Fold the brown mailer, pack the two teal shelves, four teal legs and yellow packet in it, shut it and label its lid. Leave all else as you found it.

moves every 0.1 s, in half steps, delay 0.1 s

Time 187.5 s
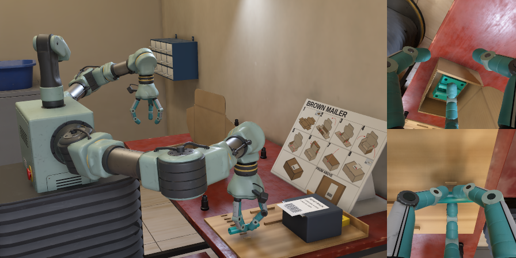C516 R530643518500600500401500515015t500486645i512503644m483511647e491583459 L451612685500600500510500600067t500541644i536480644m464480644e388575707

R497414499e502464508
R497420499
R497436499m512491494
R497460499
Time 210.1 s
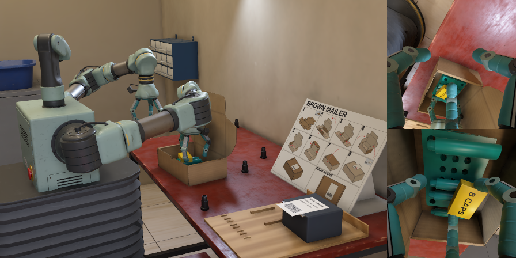C516 R494639652500600507401501487072t500453647i535525646m465524646e497579577 L451612685500600500509500600067t500541644i536480644m464480644e388574707

Ri473496491m527498491
Ri474496492m526498492
Ri475496492m525498493
Ri475496493m524498493
Ri476496494m523498494
Ri477495494m521498495
Ri478495495m520498495
Ri479495495m519498496
Ri480495496m518498496
Ri481495496m517498497
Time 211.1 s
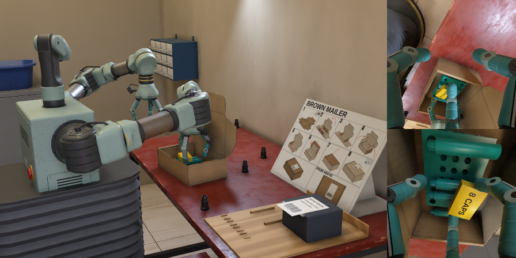C516 R494639652500600507401501487073t500453647i536524646m465524646e497579577 L451612685500600500509500600067t500541644i536480644m464480644e388574707

Ri482495496m516498497
Ri483495497m515498497
Ri484496497m515497497
Ri485496498m514497498
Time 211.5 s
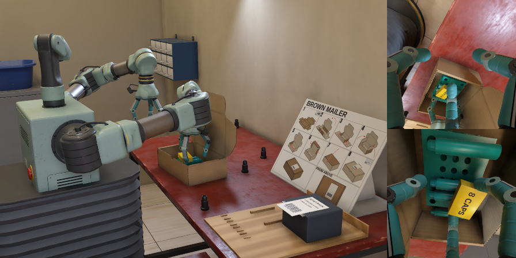C516 R494639652500600507401501487073t500453647i536523646m464524646e497579577 L451612685500600500509500600067t500541644i536480644m464480644e388574707

Ri486497498m512497498
Ri487497498
Ri489497498m511498499
Ri490497498m510498499
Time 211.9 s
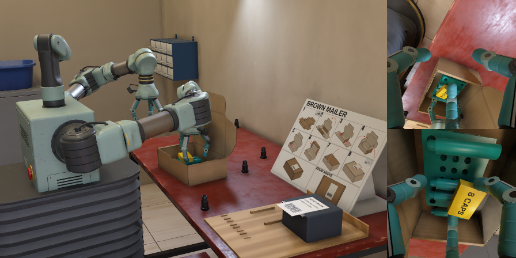C516 R494639652500600507401501487073t500453647i535523646m464523646e497579577 L451612685500600500509500600067t500541644i536480644m464480644e388574707

Ri491498499m509498499
Ri492498499
Ri493499499m508498499
Ri494499499m507498499
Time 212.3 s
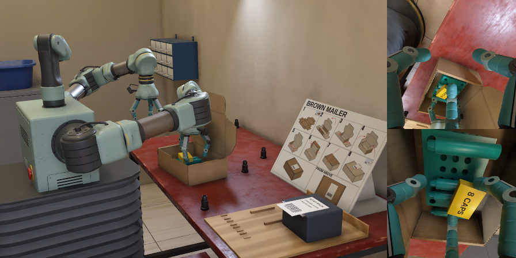C516 R494639652500600507401501487073t500453647i536522646m463523646e497579577 L451612685500600500509500600067t500541644i536480644m464480644e388574707

Rm506499499
Ri495500499m505499499
Ri496500499m504499499
Ri497500499
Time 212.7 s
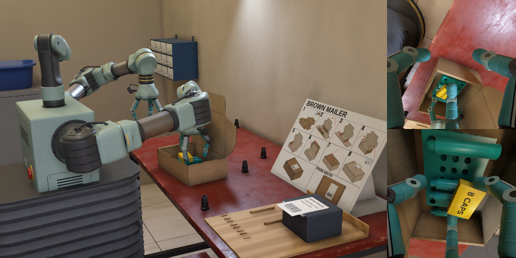C516 R494639652500600507401501487073t500453647i536522646m463523646e497579577 L451612685500600500509500600067t500541644i536480644m464480644e388574707

Ri498500500m503500500
Ri499500500m502500500
R499494498i499500500m501500500
R499482498i499500500m501500500
